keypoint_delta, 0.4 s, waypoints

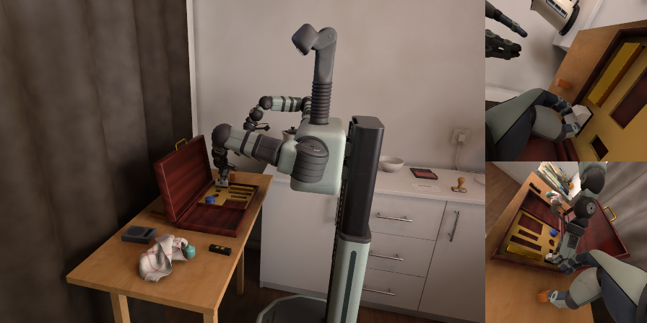R 4 472 1427, 0 100 0, -76 0 -65, 40, tips 13 13 104, 20 65 106, 5 66 105, -8 34 55. L -91 588 1341, -18 98 5, -26 0 -97, 14, tips 12 -25 104, 20 -50 106, 5 -51 105, -8 -36 46. Base. Camera 637, 0 34 94, 100 -1 0

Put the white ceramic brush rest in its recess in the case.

R500500500499500501500499499t500500500i500500500m500500500r500500500 L498505503503501513495500488t500489497i499507498m500505498r500500500 B500500500
